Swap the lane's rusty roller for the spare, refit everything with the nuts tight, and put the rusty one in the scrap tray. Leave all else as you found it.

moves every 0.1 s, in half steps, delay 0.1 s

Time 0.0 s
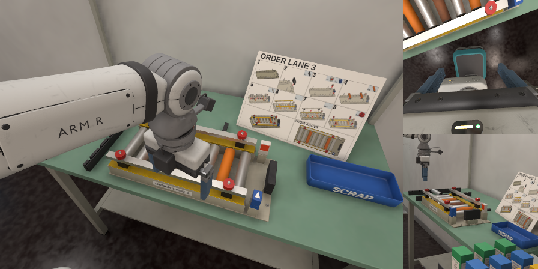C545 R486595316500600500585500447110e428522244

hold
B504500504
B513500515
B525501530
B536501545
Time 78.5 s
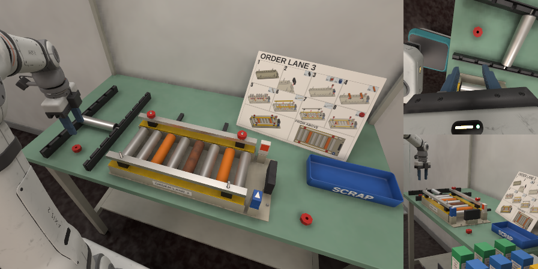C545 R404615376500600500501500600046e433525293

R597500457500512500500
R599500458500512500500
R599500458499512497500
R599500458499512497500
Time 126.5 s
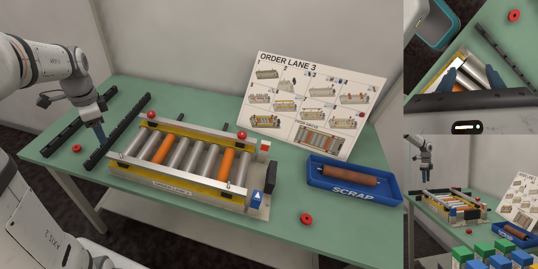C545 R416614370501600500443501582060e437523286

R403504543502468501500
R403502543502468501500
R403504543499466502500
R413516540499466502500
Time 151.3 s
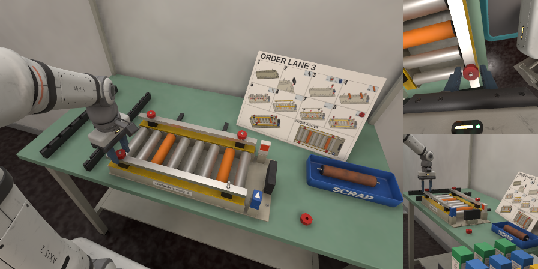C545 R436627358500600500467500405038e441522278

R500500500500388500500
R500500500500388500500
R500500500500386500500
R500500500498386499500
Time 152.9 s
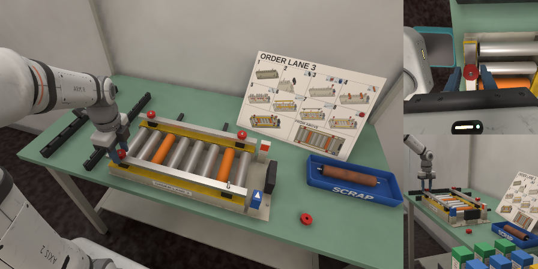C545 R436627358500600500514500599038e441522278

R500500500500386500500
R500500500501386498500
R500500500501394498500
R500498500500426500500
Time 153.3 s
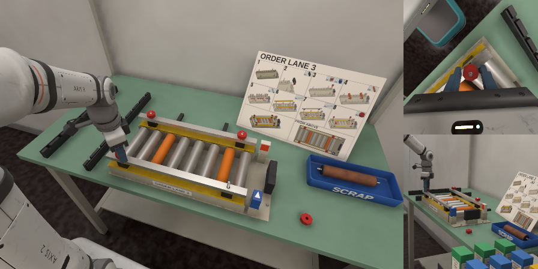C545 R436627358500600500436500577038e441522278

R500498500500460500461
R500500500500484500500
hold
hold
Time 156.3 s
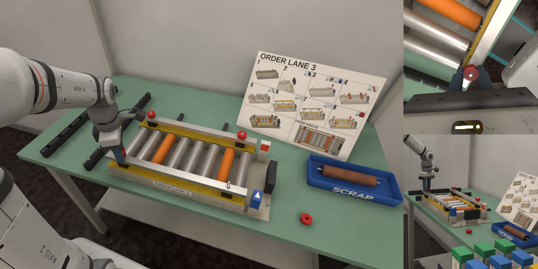C545 R436627358500600500503500400028e441522278

R500500500500614500500
R500500500500614500500
R500500500500614500500
R500500500500608500500
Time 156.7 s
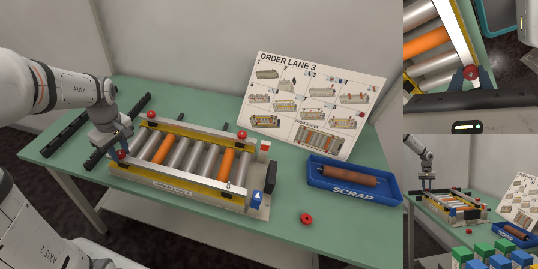C545 R436627358500600500435500424028e441522278

R500500500500574500500
R500500500500538500510
R500500500500516500500
hold
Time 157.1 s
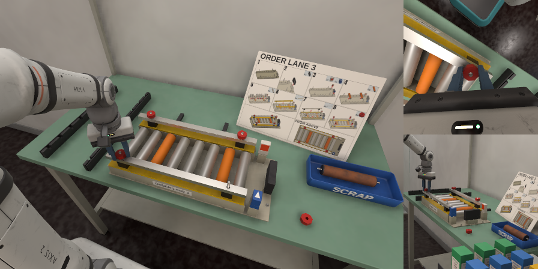C545 R436627358500600500404500471028e441522278

hold
hold
hold
hold
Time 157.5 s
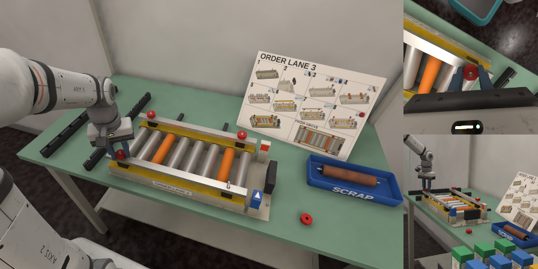C545 R436627358500600500404500472029e441522278

hold
R500500500500492500500
R500500500500456500500
R500500500500418500500
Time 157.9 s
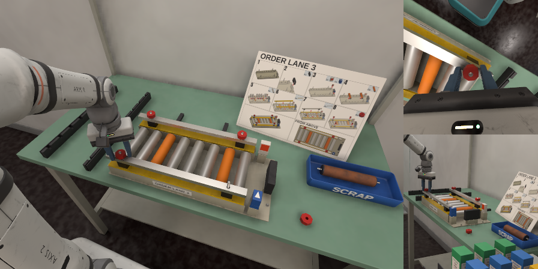C545 R436627358500600500406500466038e441522278

R500498500500400500500
R500498500500396500500
R500500500500394500500
R500500500500394500500
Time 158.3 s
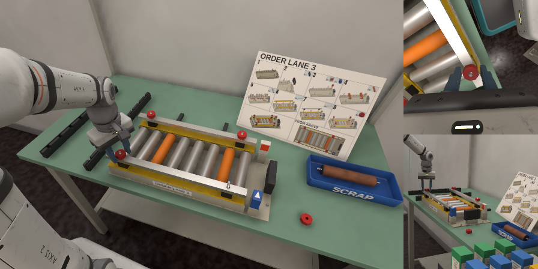C545 R436627358500600500452500412038e441522278

R500500500500394500500
R500500500500396500500
R500500500500396500500
R500500500498394499500
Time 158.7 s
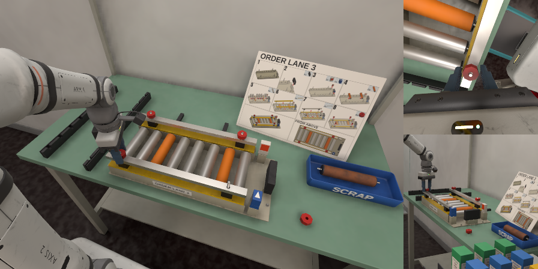C545 R436627358500600500517500402038e441522278

R500500500498394499500
R500500500500394500500
R500498500500396500500
R500498500500396500500
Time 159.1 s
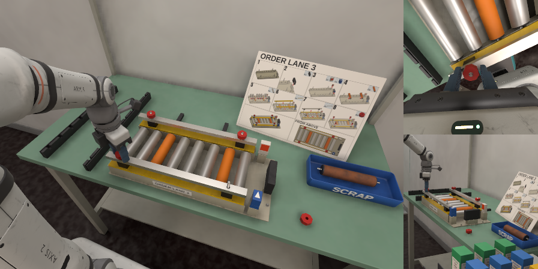C545 R436627358500600500587500450038e441522278

R500500500500394500500
R500500500500394500500
R500500500500396500500
R500500500500396500500
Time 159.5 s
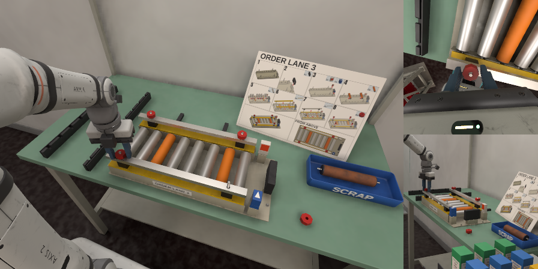C545 R436627358500600500599500515038e441522278

R500500500500394500500
R500500500500394500500
R500500500500394500500
R500500500500396500500
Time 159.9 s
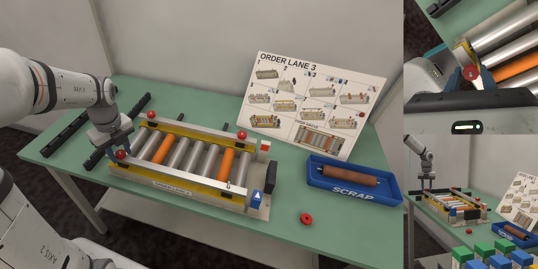C545 R436627358500600500560500580038e441522278

R500498500500396500500
R500498500501400498500
R500500500501430498500
R500500500500464500461
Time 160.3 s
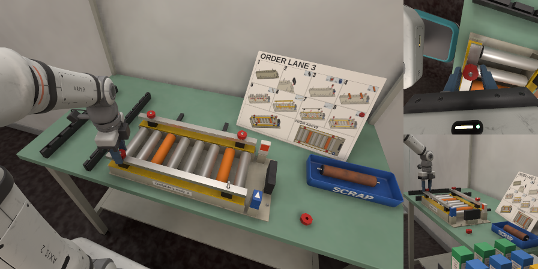C545 R436627358500600500482500598038e441522278

R500500500500484500500
hold
hold
hold
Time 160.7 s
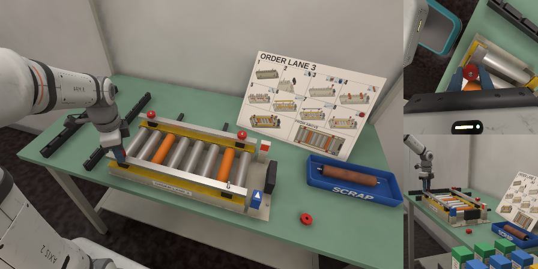C545 R436627358500600500471500596029e441522278

hold
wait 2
R500500500500544500500
R500500500500590500500
R500500500500608500500
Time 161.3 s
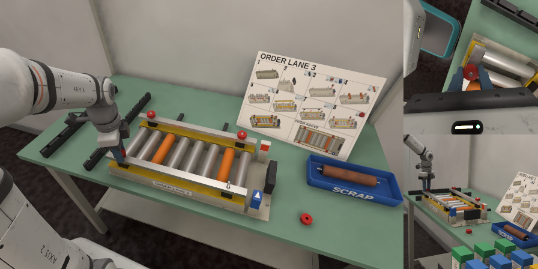C545 R436627358500600500493500600028e441522278

R500500500500608500500
R500500500500610500500
R500500500500610500500
R500500500500610500500
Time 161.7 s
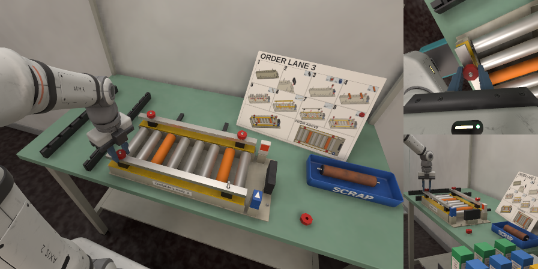C545 R436627358500600500574500568028e441522278

R500500500500610500500
R500500500500610500500
R500500500500608500500
R500500500500608500500
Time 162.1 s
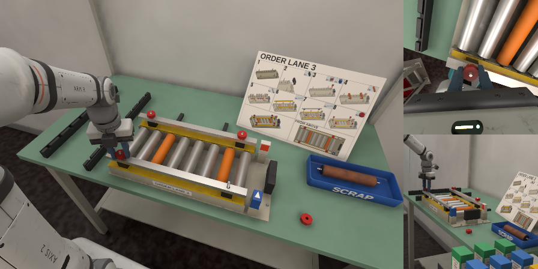C545 R436627358500600500600500494028e441522278

R500500500500610500500
R500500500501610498500
R500500500501610498500
R500500500501610498500
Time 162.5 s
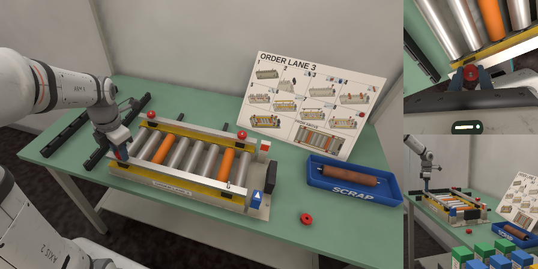C545 R436627358500600500565500424028e441522278

R500500500501610498500
R500500500501610498500
R500500500501610498500
R500500500501610498500
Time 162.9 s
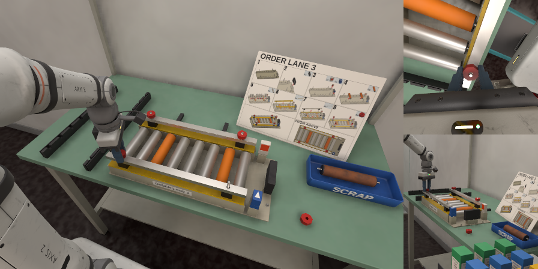C545 R436627358500600500491500400028e441522278

R500500500501604498500
R500500500501574498500
R500500500501540498500
R500500500500520500500
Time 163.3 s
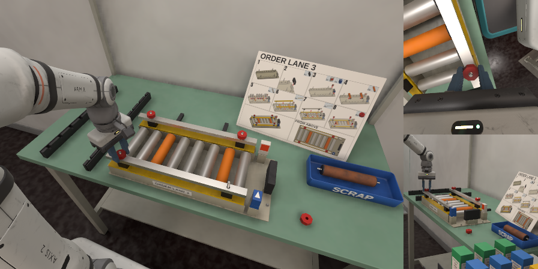C545 R436627358500600500443500418028e441522278

hold
hold
R500500500500504500515
hold
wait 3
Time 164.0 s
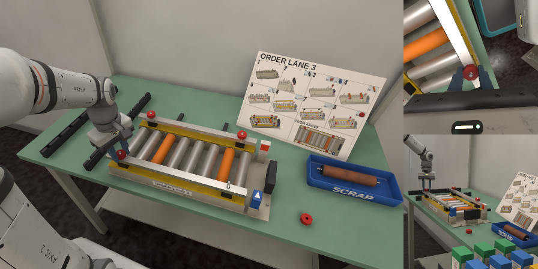C545 R436627358500600500440500420028e441522278

hold
hold
hold
hold
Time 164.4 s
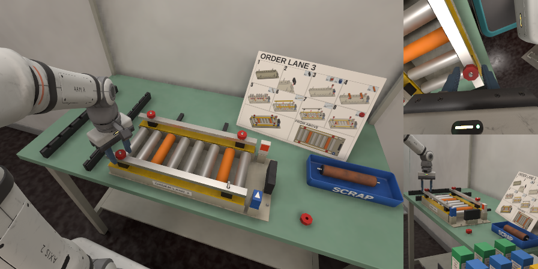C545 R436627358500600500439500420043e441522278

hold
R500482500
R501464498500500500516
R511446495500492500500
R527442492500482500500
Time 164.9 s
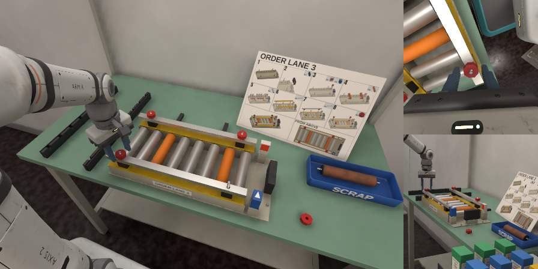C545 R436622358500600500440500420049e441522274

R556456485500472500500
R582478476500468500500
R598492473500466500500
R603498469498464499500
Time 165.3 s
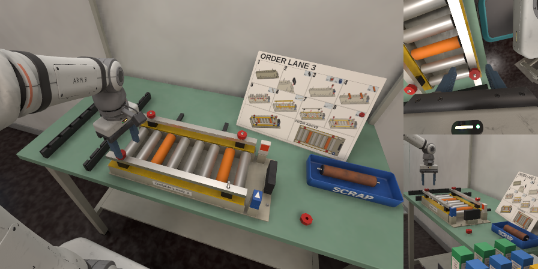C545 R447614355499600500454500411059e441522269

R606502468499464497500
R606502468499466497500
R605502470498466499500
R605502470498464499500
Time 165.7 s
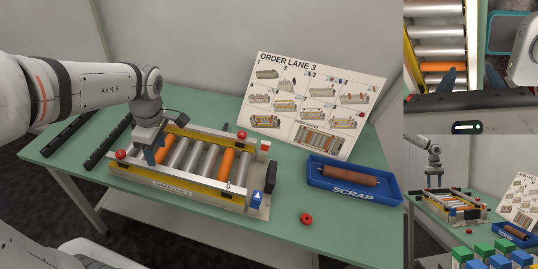C545 R469614349499600501478501402059e440522267

R606502468499464497500
R606500468499466497500
R605502470498466499500
R607502471498464499500
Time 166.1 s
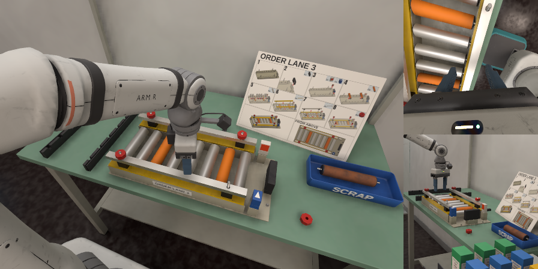C545 R493614342499600501507501400059e443522273

R608502469499464497500
R606502468499466497500
R606502468498466499500
R608502469498466499500
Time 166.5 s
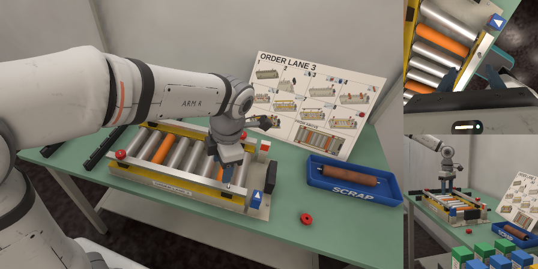C545 R513614336500600500529501404059e449522278

R607502471501464498500
R605502470501464498500
R606502468498466499500
R608504469498466499500
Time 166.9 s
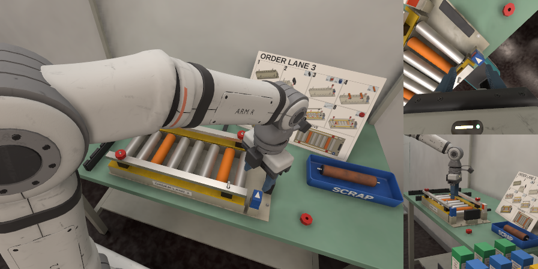C545 R535614330499600501553501415059e461525283

R607504471499464497500
R604504472499464497500
R597512472498466499500
R586526476500466500500
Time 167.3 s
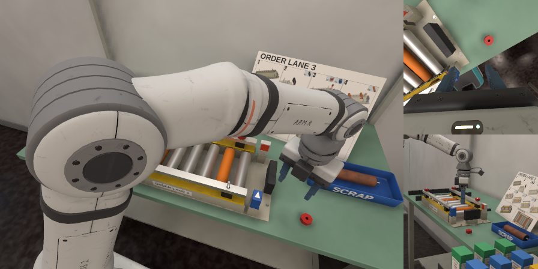C545 R560615323500600500575500434059e481531287

R563546482500466500500
R539560488499466497500
R519558494499474497500
R506542499501484498500
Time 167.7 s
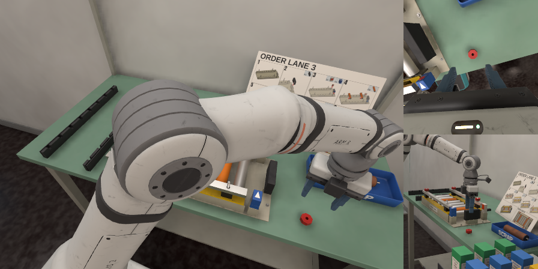C545 R572624320500600500588500452059e489536289

R500524500
R500510500500498500500
hold
hold
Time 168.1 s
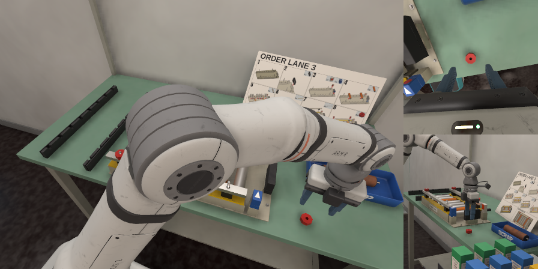C545 R573630320500600500591500458059e492537289

hold
hold
R500514500500506500482
R500530500500512500500
R500552500500518500500
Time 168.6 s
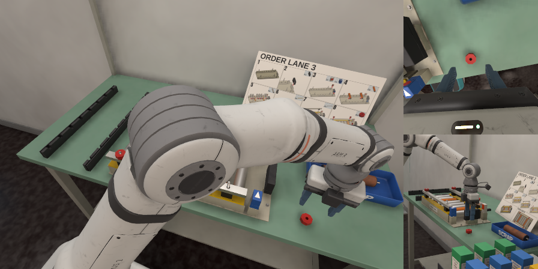C545 R572633320500600500589500455056e492538290

R500566500500522500500
R500568500500516500500
R500558500500508500500
R498544499
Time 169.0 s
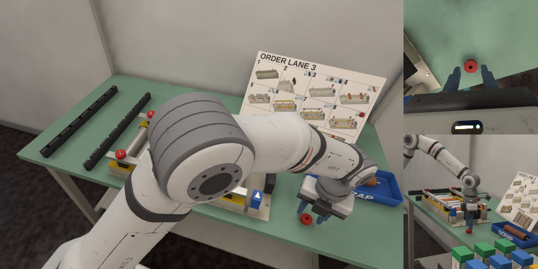C545 R572646320499600500583500445041e497541291

R500532500
R500518500
R500508500
hold
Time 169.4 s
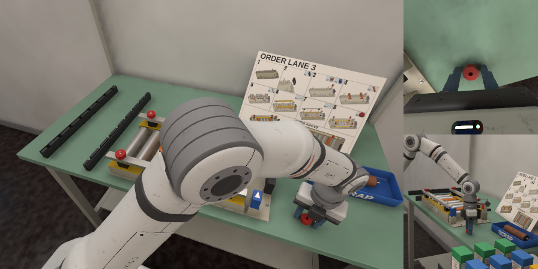C545 R572651320500600500583500445041e499543292

hold
R500498500500500500460
R500498500500500500460
R500500500500500500460
R500500500500500500462
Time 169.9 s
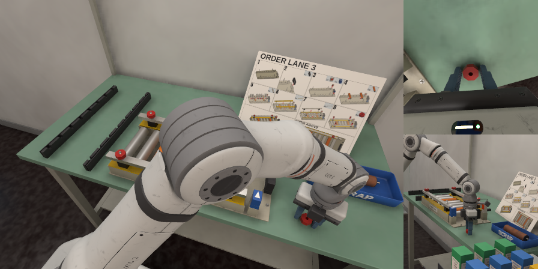C545 R572651320500600500583500445033e499543292

hold
hold
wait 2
R500482500
R500462500
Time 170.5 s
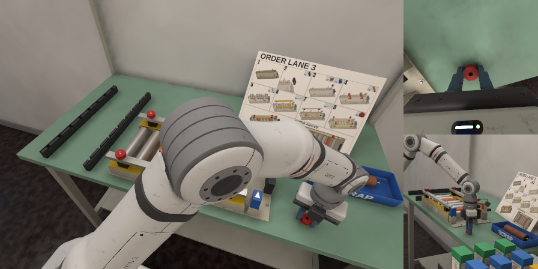C545 R572651320499600500583500445028e499543292

R500438500501494498500
R500422500500484500500
R500406500500476500500
R498398499500470500500
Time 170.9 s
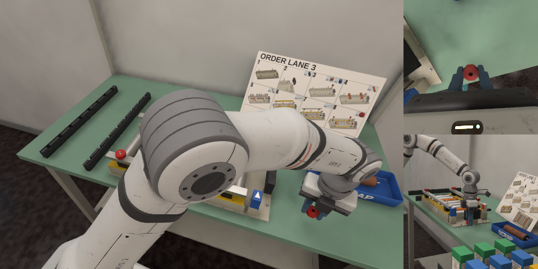C545 R573634320500600500588500453028e493538290

R492400502500466500500
R479410505499464502500
R459432511499464502500
R438452513500464500500
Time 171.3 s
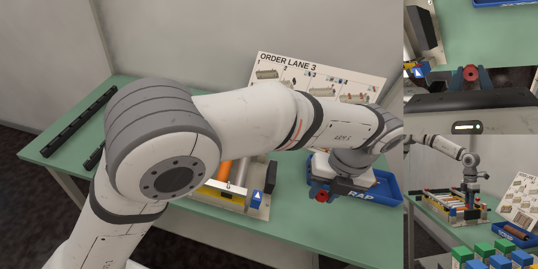C545 R569617320500600500597500474028e487534288

R417472519500464500500
R404486524500466500500
R398496525500466500500
R395498523499466502500
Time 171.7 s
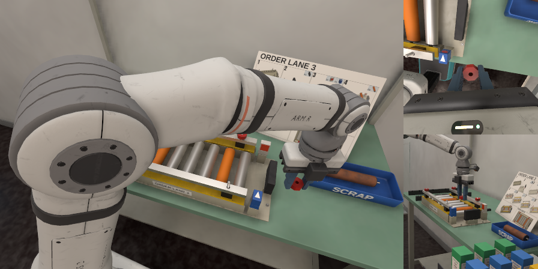C545 R549612325501600500600499503028e469527285

R395498523499466502500
R397498524502466501500
R401498525502468501500
R410498521499470502500
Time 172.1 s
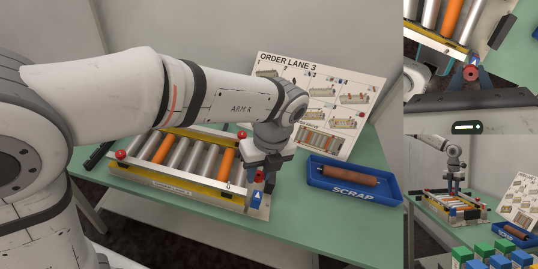C545 R527611330501600500596499528028e454523280

R433498517499478502500
R456498511501486503500
R477500506502494501500
R491500503500498500500
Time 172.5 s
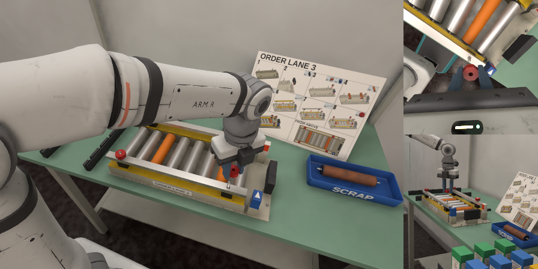C545 R516611332500600500592500539028e449522277

hold
hold
hold
R500516500
R500532500
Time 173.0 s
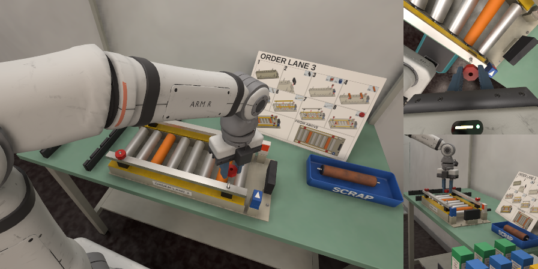C545 R516611333500600500592500539028e448522277

R500542500
R500542500
R501536498
R500524500
